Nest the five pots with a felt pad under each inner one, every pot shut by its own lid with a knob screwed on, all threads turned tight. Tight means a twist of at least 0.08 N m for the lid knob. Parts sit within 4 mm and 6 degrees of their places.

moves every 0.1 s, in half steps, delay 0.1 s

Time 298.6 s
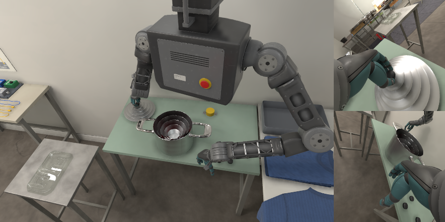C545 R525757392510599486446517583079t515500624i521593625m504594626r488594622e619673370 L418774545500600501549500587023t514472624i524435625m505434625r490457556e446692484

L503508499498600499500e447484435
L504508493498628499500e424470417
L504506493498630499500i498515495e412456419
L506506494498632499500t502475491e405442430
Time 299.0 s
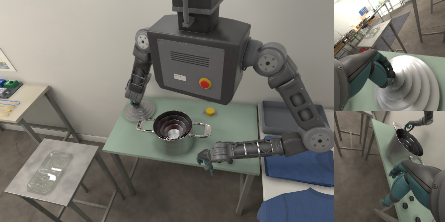C545 R525757392510599486446517583079t515500624i521593625m504594626r488594622e619673370 L418774546500600501591500541023t515472624i524434625m505434625r490457556e433687470

L506506494501632498500e398426444
L507506492501632498500e396412463
L507506492499632497500e402404485
L505506491498632499500e409402509
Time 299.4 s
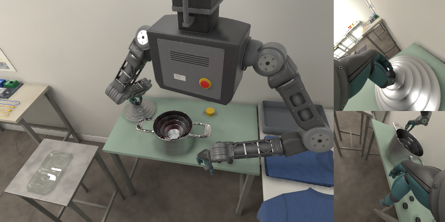C545 R524757392510599486446517583079t515500624i521593625m504594626r488594622e619673370 L418774546500600501589501454023t515472623i524434625m505434625r490457556e413671462

L505506491501630498500e422406527
L505506491501630498500e441420540
L505506491501632498500
L504506493501632498500
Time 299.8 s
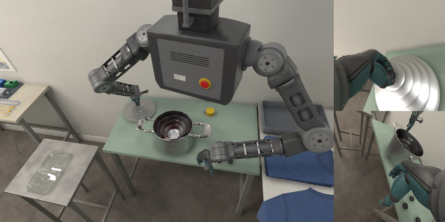C545 R524756392510599486446517583079t515500624i521593625m504594626r488594622e619673370 L418774546500600501520501402023t515472623i524434625m505433625r490457556e400654468

L502506492499632497500
L502508492498632499500
L502508492501632498500
L502508492501632498500
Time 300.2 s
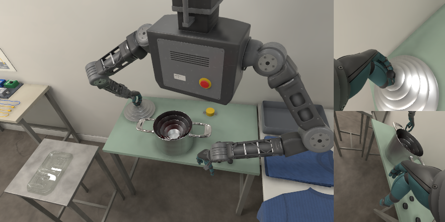C545 R524757392510599486446517583079t515500624i521593625m504594626r488594622e619673370 L418774546500600500436500424023t514472623i524435625m505434625r490457556e400654477

L502508492501632498500
L500508494501632498500
L500508494499632497500
L502508492499632497500
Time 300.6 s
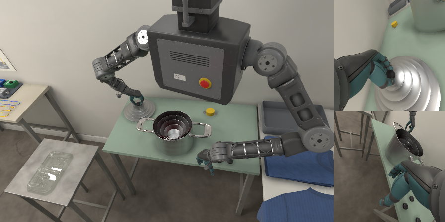C545 R524757392510599486446517583079t515500624i521593625m504594626r488594622e619673370 L418774545500600501400500503023t514472623i524435625m505434625r490457556e407659495

L502508492500632500500
L502508492500632500500
L500508494498624499500e537516543
L500508494498582499500
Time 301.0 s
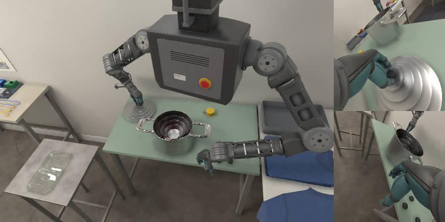C545 R524757392510599486446517583079t515500624i521593625m504594626r488594622e619673370 L418774545500600501439499580023t513472623i524435625m505434625r490457556e414662507

L500508494498536499500
hold
hold
L501504496t504481495i498511497m500510496
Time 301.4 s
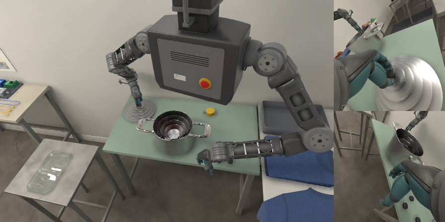C545 R525757392510599486446517583079t515500624i521593625m504594626r488594622e619673370 L418774545500600500461500592023t513472623i524435625m505434625r490457556e415662509

L501500496t501493499i499504499m500503499
L501498496t500501500i500499500m500499500
L501496496500492500500t500503500i500497500m500497500
L503496499500450500500t500504500i500495500m500495500
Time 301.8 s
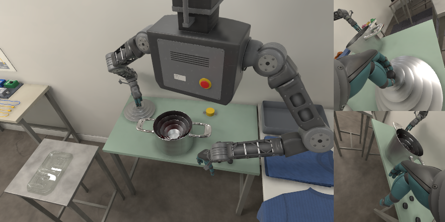C545 R525756392510599486446517583079t515500624i521593625m504594626r488594622e619673370 L418773545500600500460500592027t514475624i524433625m505432625r490457556e414662508

L501498498500404500500t501511500i500488500m500489500r500502504
L499500497497376501500t501509500i500490500m501491500r500503506
L499500497497370501500t501506500i500494500r500502508
L502500501500370500500m501499500e456480421
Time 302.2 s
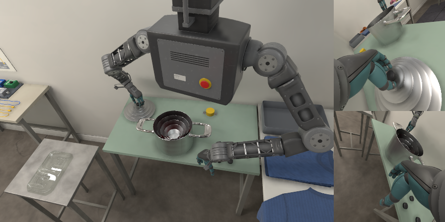C545 R525756392510599486446517583079t515500624i521593625m504594626r488594622e619673370 L419773545500600499408500540047t514484624i524422625m506422625r490460562e409660500

L500500500500370500500r500500504
L501500498500368500500
L500498500499368502500
L500498500499368502500r500500501
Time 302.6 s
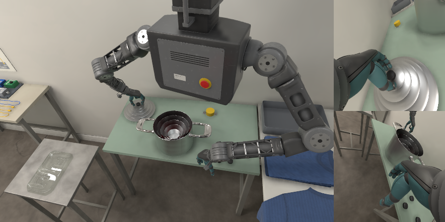C545 R525756392510599486446517583079t515500624i521593625m504594626r488594622e619673370 L419773545500600499411500454047t515484624i524422625m506422625r490460565e401654482

L502498501499370502500
L503500499502370501500
L503500499501378503500
L501500496499418502500
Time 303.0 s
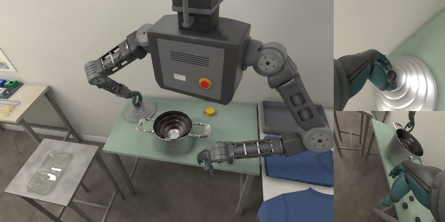C545 R525756392510599486446517583079t515500624i521593625m504594626r488594622e619673370 L419773544500600500479500402047t515484624i524422625m506422625r490460566e399652470

L503498499500464500500
hold
hold
hold
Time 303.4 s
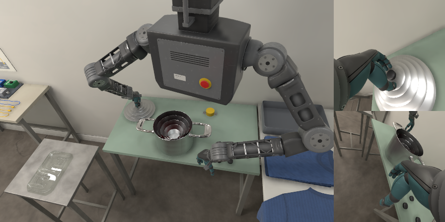C545 R525756392510599486446517583079t515500624i521593625m504594626r488594622e619673370 L419773544501600500495500400047t515484624i524422625m506422625r490460566e399652468

hold
hold
L499500502499452502500t501497500i500501500m500501500e507514492
L501500504499402502500t501488499i499505500m500505499r500500498e522538476
L504502501499372502500t501495500i500502500m500502500r500500499
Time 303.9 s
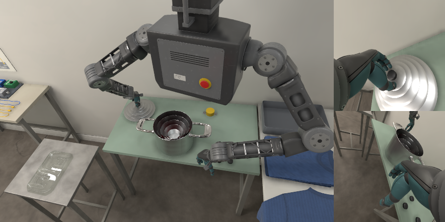C545 R524757392510599486446517583079t515500624i521593625m504594626r488594622e619673370 L418773545500600500525500403042t515481624i524424625m506424625r490460566e401655466

L503502499499370502500t501486498i499507499m500507499r500500498e567590461
L503500499499368502500t499504501i500500501m500500501r500500501
L501498503499370502500i500499501e595602497
L503500503500370500500t499508501
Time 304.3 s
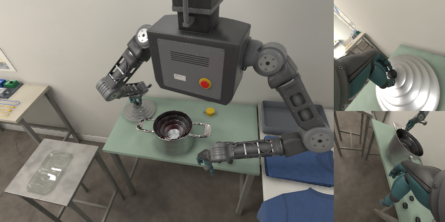C545 R525756392510599486446517583079t515500624i521593625m504594626r488594622e619673370 L419773544500600500591500460036t515477624i523426626m506427625r490460565e417674461

L499500502499370502500i500499500e604586542
L500500500497368501500
L499500502497368501500e595558577
L501500503497370501500
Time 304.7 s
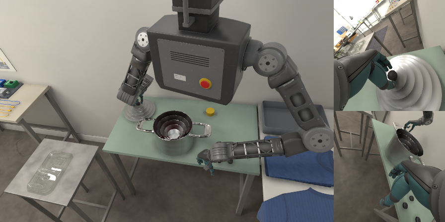C545 R525756392510599486446517583079t515500624i521593625m504594626r488594622e619673370 L419773544501600501589499546041t515481624i523425626m506426625r490460566e436689471

L500500500497378501500
L503500499497420501500
L503500499500466500500
hold
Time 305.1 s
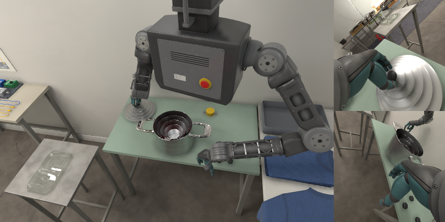C545 R525756392510599486446517583079t515500624i521593625m504594626r488594622e619673370 L419773544501600500549500587041t515481624i523425626m506426625r490460566e446693483

L500500500500500500500
hold
L500500500
hold
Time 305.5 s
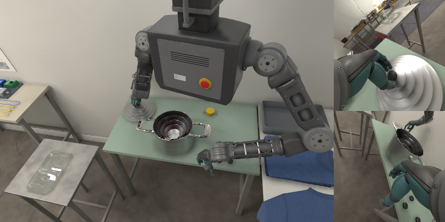C545 R525756392510599486446517583079t515500624i521593625m504594626r488594622e619673370 L419773544500600500548500587041t515481624i523425626m506426625r490460566e446693483

L499500502
L498500506
L498500508t500488500i500513500m500512500
L498498506
Lt500488500i500513499m500513499
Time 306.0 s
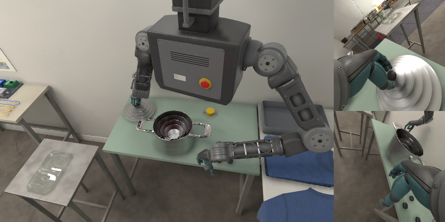C545 R525757392510599486446517583079t515500624i521593625m504594626r488594622e619673370 L419773545501600500549500587030t515476624i524431626m506431626r490460566e446692484

Lt501499500i500503499m500502499
Lt502485496i499507498m500506497r500500499
Lt503472490i498512496m499512494r500500497
Lt504463484i497517493m499517492
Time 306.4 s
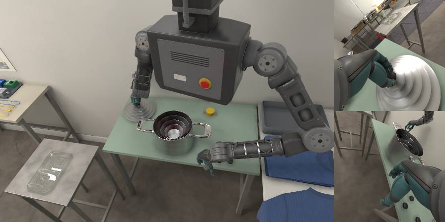C545 R525756392510599486446517583079t515500624i521593625m504594626r488594622e619673370 L419773545501600500549500587025t515475625i524436626m507434626r490460566e446692484

Lt504465485i497518493r500500497
Lt504465486i497520493m499519492r500500497
Lt504466486
L500500500r500500497
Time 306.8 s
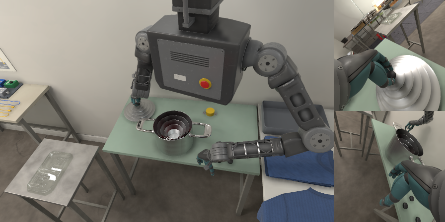C545 R525756392510599486446517583079t515500624i521593625m504594626r488594622e619673370 L419773545501600500549500587022t515473624i524436626m506435626r490460561e446692484

L500502500
Lr500499497
L500504500
L500504500500526500500t504466486i496518493m500517492r500499498
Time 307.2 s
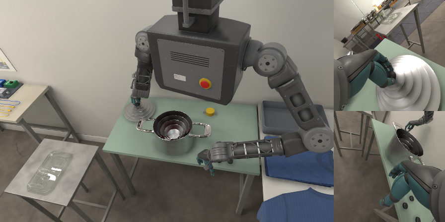C545 R525756392510599486446517583079t515500624i521593625m504594626r488594622e619673370 L419773545500600500549500587022t515473624i525436626m505435626r490459558e446692484

L500506500500574500500e461490452
L501506496500614500500t503467487r500499499
L504506495500630500500
L504506495501630498500t503465486r500499499e407448424
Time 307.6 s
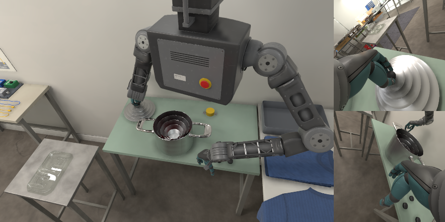C545 R525757392510599486446517583079t515500624i521593625m504594626r488594622e619673370 L419773546500600500586500551022t515473624i523436626m505436625r490458557e436689472

L504506493501630498500
L504506493499632497500e393416453
L505506491499632497500e395406475
L505506491499632497500e400400497
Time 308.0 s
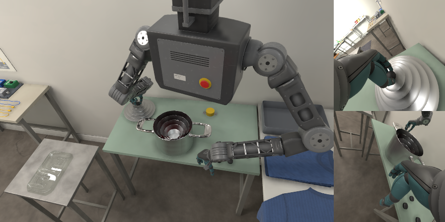C545 R525757392510599486446517583079t515500624i521593625m504594626r488594622e619673370 L419773546499600500593501464022t515473624i523436626m505435625r490457556e416673462

L503506490501632498500e412400518
L503506490501632498500e430408536
L503506490499632497500
L502506492499632497500
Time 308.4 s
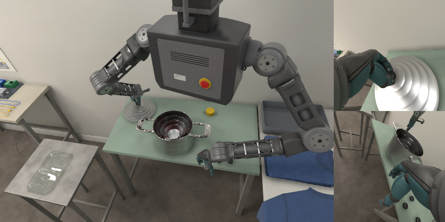C545 R524756392510599486446517583079t515500624i521593625m504594626r488594622e619672370 L419773546500600501530501405022t515473624i523436626m505435625r490457556e401655468

L501506492499632497500
L501506492501632498500
L501506492500630500500
L498506493500630500500
